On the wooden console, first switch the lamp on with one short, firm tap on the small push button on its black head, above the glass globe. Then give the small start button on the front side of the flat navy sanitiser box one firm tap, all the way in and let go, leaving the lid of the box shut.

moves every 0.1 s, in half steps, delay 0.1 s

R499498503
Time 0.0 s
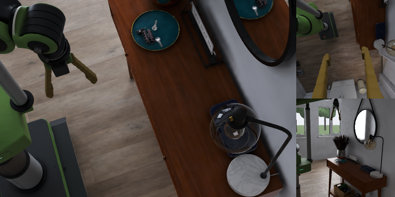C566 R433748367500600500594500533096e295708390

R508502504501500497500
R522508503502500493500
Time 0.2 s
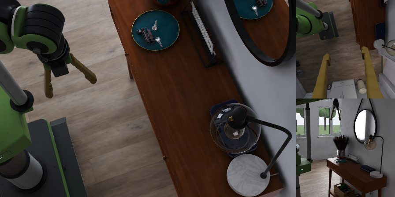C566 R433748367500600500595500533096e295708390

R546518499504500486500
R573528499508500479500
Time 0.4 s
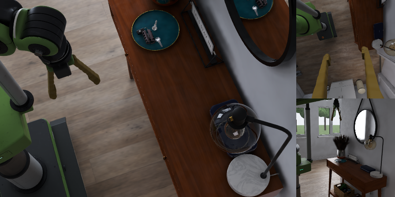C566 R435749367502600500594498533096e295708390

R590534498510500472500
R592534499510500467500
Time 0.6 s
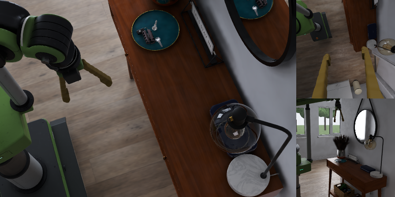C566 R445753366512599504594487532096e297708390

R590532498511500465500
R590530498513502462500
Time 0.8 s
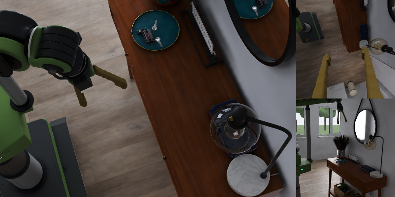C566 R455757365523597508592475532096e300708390

R585528497513502462500
R582528498511500463500
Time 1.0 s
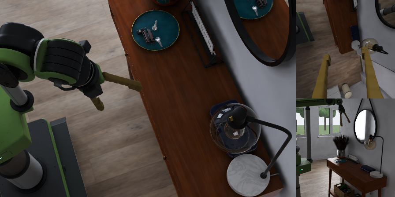C566 R465760365536593512588462530096e301708390

R582528498511500463500
R582528498511502465500
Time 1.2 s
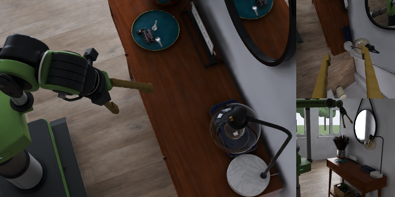C566 R471762364545588515583453529096e302708390

R579526497511502465500
R580526499513500462500
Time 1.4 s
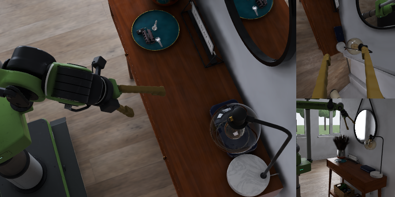C566 R482766363558579519575439525096e304708389

R579526497513500462500
R581526496511500465500
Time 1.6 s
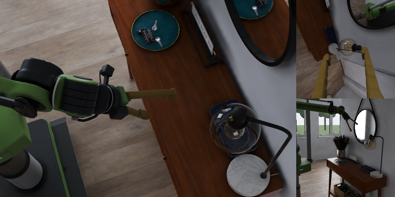C566 R491769363568570523566428523096e307708389

R583528498511500465500
R585528497511502465500
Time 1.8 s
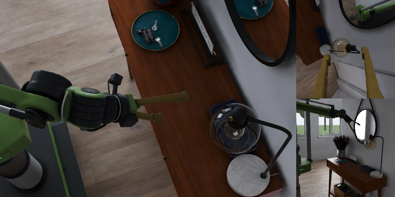C566 R497772362574562525559422520096e312708387

R585530497511502465500
R590530498512500467500
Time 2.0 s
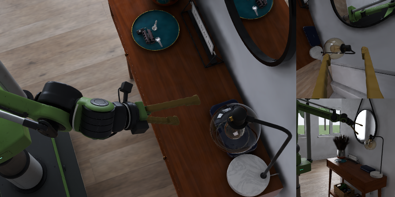C566 R509776361583548528546412516096e319708385

R583528496510500472500
R568524496507500477500
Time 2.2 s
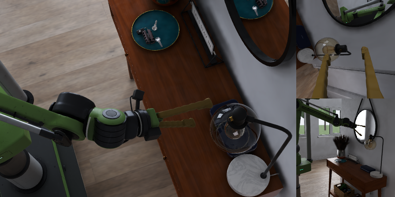C566 R519779361588537530535407512096e328709383

R546516499505500484500
R530510501503502491500
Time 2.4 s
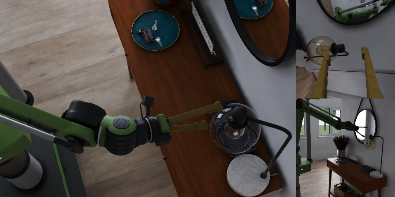C566 R525782360591529531527404509096e337711380

R515504501
R506500504
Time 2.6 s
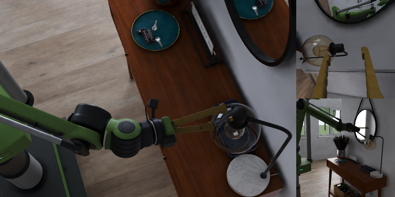C566 R528783360592526531525403508096e341712379

R501498504500500500500
hold
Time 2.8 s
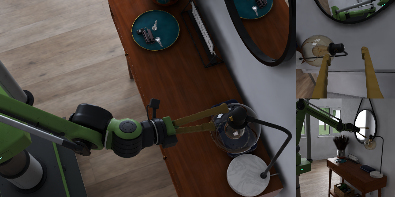C566 R529783360592526531525403508096e342713379

hold
R509498508
R521498512
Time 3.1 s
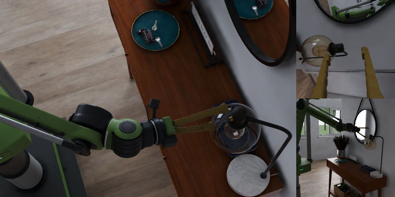C566 R528783360592526531525403508096e342713379

R533498517
R535498518500498500500
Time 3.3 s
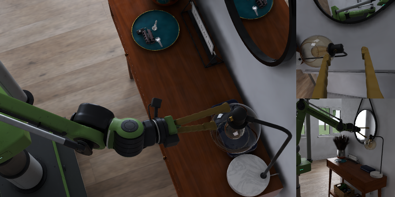C566 R531783360592526531525403508096e343713379

R528498516
R520498510
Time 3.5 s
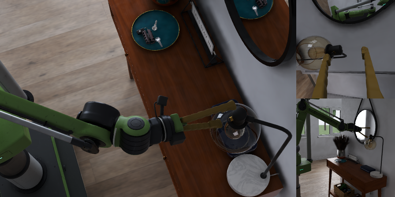C566 R535783362591526531525403508096e346714379

R513498508
R511498507
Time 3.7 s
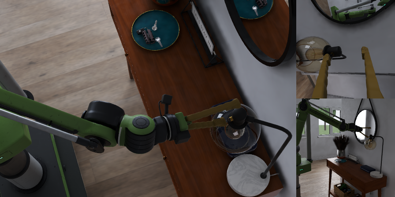C566 R537783363591526531525403508096e348715378

R508498506
R506498506
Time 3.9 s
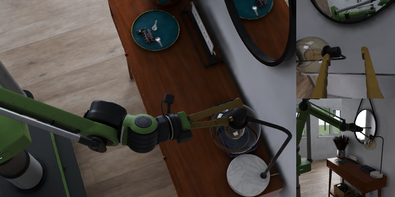C566 R538783363591526531525403508096e349715378

R506498506
hold
